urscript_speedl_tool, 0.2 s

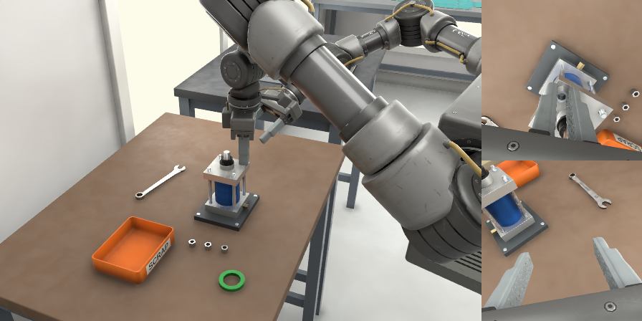R 34 557 1041, -69 50 -52, -60 0 80, 70. L 6 526 865, 0 100 0, -7 0 -100, 12. Base. Camera 658, 0 53 85, 100 0 0

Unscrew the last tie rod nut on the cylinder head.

speedl(in_tool([0.000, 0.000, 0.000, 0.00, 0.00, 0.00]), a=5) # right
rq_move(93) # right
speedl(in_tool([0.000, 0.000, 0.000, 0.00, 0.00, -1.80]), a=5) # left
rq_move(255) # left
set_base([0.000, 0.000, 0.00])
